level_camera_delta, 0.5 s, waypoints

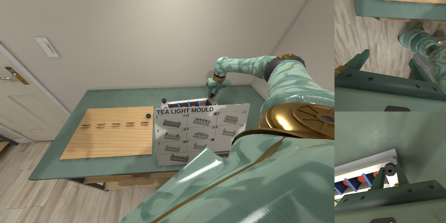R 307 498 590, 0 100 0, 100 0 9, 31. L -417 270 -9, 0 100 0, 99 0 -13, 110. Base. Head -37 49. Camera 1466, 0 75 66, 100 0 0

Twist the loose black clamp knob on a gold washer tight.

R499500503500621500490 L500500501500500500500 B500500500 E500500
